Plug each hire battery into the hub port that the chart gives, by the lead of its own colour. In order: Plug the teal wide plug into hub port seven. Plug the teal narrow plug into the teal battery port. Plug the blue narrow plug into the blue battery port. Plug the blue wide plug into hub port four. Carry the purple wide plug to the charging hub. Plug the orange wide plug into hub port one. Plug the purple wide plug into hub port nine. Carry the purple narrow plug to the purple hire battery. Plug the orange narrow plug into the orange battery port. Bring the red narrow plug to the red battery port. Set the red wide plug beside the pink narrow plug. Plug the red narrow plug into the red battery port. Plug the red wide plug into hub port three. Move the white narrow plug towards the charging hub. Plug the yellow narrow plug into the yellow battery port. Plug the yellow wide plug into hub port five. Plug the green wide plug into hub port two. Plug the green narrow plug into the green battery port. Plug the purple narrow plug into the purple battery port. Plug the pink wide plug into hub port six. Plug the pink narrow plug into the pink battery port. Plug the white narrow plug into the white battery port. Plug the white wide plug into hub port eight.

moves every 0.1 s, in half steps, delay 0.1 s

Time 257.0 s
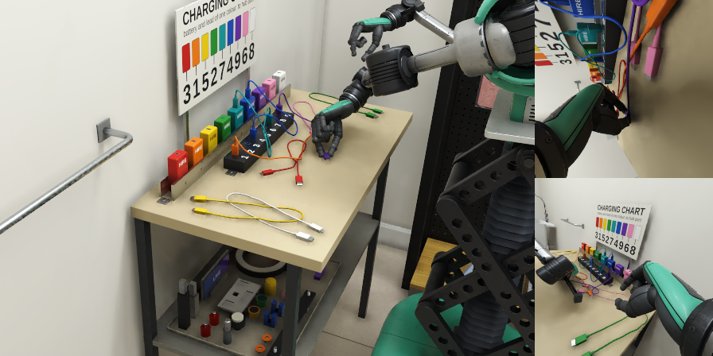C530 R573649682470579446410459490008t515530624i516564625m506543574r490540566l479540559e668644660 L545686601501566425600500501000t514461624i515440627m506456571r490460562l479460556e570617561

L499472498t502484494i504522492m500500497l500500498e479468502
L499470498t502487496i503518494m500500497r500499497l500500498e480464504
L499480498m500500497l500499498e490476502
Lt503485495m500500497r500499498e498492501
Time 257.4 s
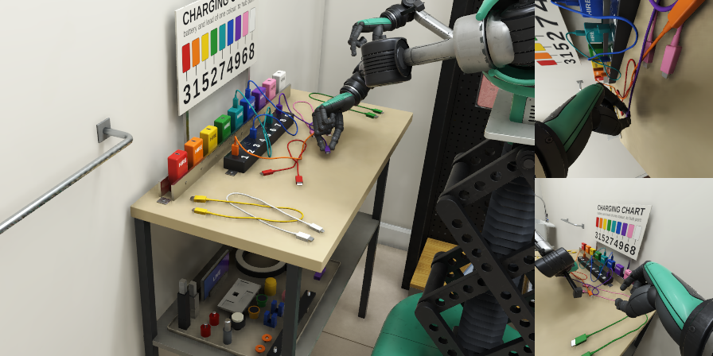C530 R573649682470579446410459490008t515530624i516564625m506543574r490540566l479540559e668644660 L545680601501566425600500501000t513462624i517441627m506456567r490460559l479460553e566611561

Lt504484495i501517494m500500497r500499498l500499499
hold
hold
Li502516495m500499499r500498499l500499499
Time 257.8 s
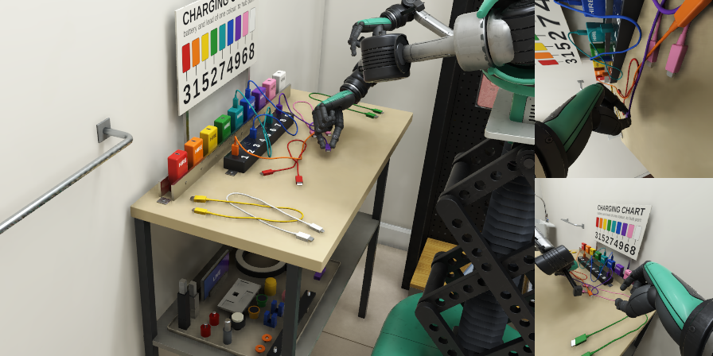C530 R573649682470579446410458490008t515530624i516564625m506543574r490540566l479540559e668644660 L545679601501566425600500501000t514463625i516441627m506456563r490459556l478459552e566610561

hold
L502500499498508501500
L506500499498516501500e493506490
L507504501498526501500
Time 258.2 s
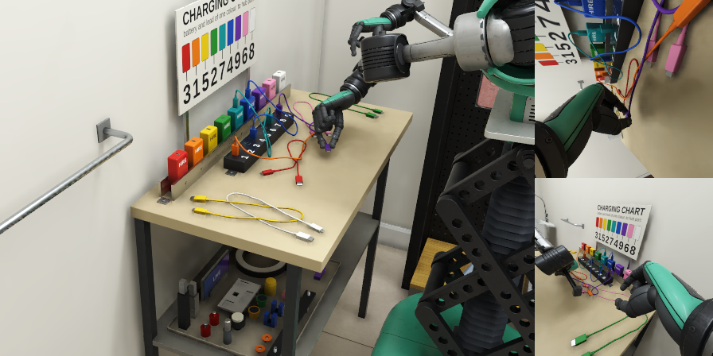C530 R573649682470579446410459490008t515530624i516564625m506543574r490540566l479540559e668644660 L545679601499566425600500499000t515463625i515440627m506455562r490457556l478458551e566610561

L510510502496534500500e494514481
L510512502494536501500e495518478
L512514503496534502500t503483494i503519494e497520477
L510516502496528502500t503484494i503517494e498518481
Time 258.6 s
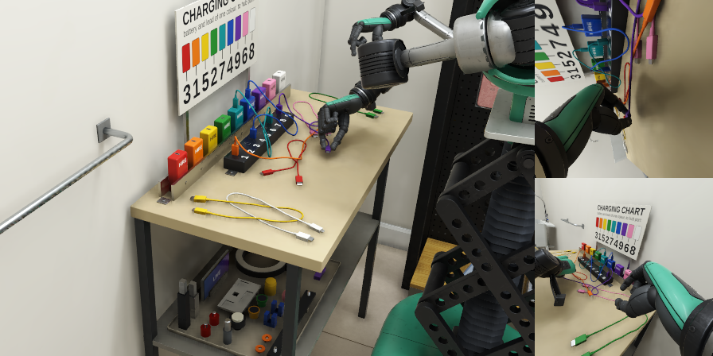C530 R573649682470579446410458490008t515530624i516564625m506543574r490540566l479540559e668644660 L546681602482563425597500477000t515463625i515440627m506455562r490457556l478458551e565613557

L505518502498520501500e502514488
L502518499498510501500e505516491
L500514500500504500500e506516493
L500508500
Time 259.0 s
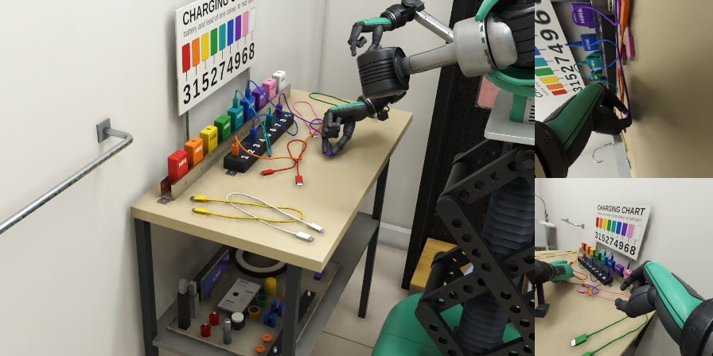C530 R573649682470579446410458490008t515530624i516564625m506543574r490540566l479540559e668644660 L547685602470562427593500462000t515463625i516441627m506455562r490457556l478458551e565616554

hold
hold
Lt502488496i502513496
Lt501496499i501504499
Lt500501500i500499500
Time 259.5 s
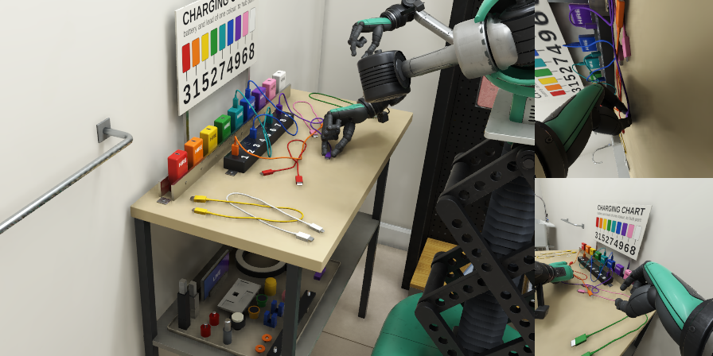C530 R573649682470579446410459490008t515530624i516564625m506543574r490540566l479540559e668644660 L547686602470562427592500462000t515463625i516441627m506455562r490457556l478458551e565617554

Lt500501500i500499500
Lt500502500i500499500
Lt500502500i500498500
Lt500505500i499495499m500500502r500501501l500501501
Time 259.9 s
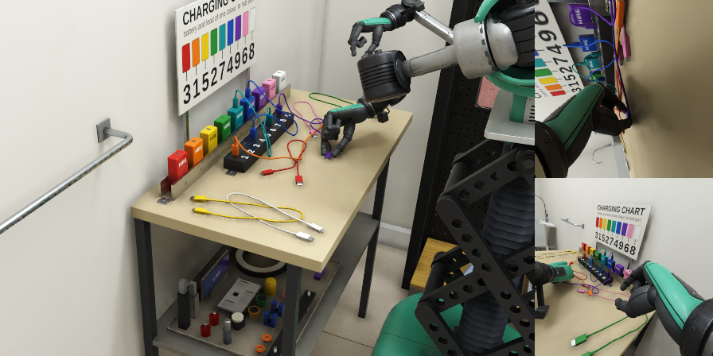C530 R573649682470579446410459490008t515530624i516564625m506543574r490540566l479540559e668644660 L547686602470562427592500462003t515465625i516438627m506455562r490457556l478458551e565617554

Li499497499r500501502
Lt500502500i500500499m500501507r500502506l501502505
Li500502499m500501504r500501504l501501503
Lm500501507r500503504l501501506
